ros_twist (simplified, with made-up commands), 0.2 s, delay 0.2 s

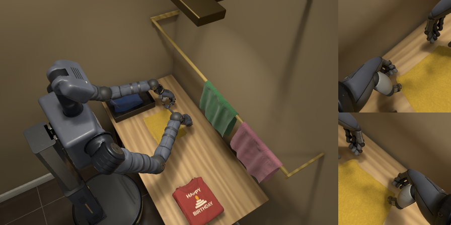R 628 -53 879, -5 12 -99, 100 4 -5, 35, tips 15 22 124, 21 72 125, 4 72 125, -12 73 122, -28 74 109. L 652 130 879, -9 -10 -99, -95 30 5, 35, tips 15 -22 124, 21 -72 125, 4 -72 125, -13 -72 122, -28 -75 109. Base. Camera -33 -696 2248, 38 45 -81, 80 -60 4

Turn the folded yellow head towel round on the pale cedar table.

right_twist: {linear: {x: -0.024, y: -0.019, z: -0.005}, angular: {x: 0.00, y: 0.01, z: 0.49}}
right_gripper: {position: 0.033}
right_thumb: {thumb_x: -0.001, thumb_y: 0.006, thumb_z: 0.000}
right_index: {index_x: 0.000, index_y: -0.005, index_z: 0.000}
right_middle: {middle_x: 0.000, middle_y: -0.005, middle_z: 0.000}
right_ring: {ring_x: 0.000, ring_y: -0.005, ring_z: 0.000}
right_little: {little_x: 0.000, little_y: -0.006, little_z: 0.000}
left_twist: {linear: {x: 0.008, y: 0.000, z: -0.007}, angular: {x: -0.04, y: 0.04, z: 0.12}}
left_gripper: {position: 0.034}
left_thumb: {thumb_x: 0.000, thumb_y: 0.000, thumb_z: 0.000}
left_index: {index_x: 0.000, index_y: 0.005, index_z: 0.000}
left_middle: {middle_x: 0.000, middle_y: 0.005, middle_z: 0.000}
left_ring: {ring_x: 0.000, ring_y: 0.000, ring_z: 0.000}
left_little: {little_x: 0.000, little_y: 0.006, little_z: 0.000}
cmd_vel: {linear: {x: 0.000, y: 0.000}, angular: {z: 0.00}}
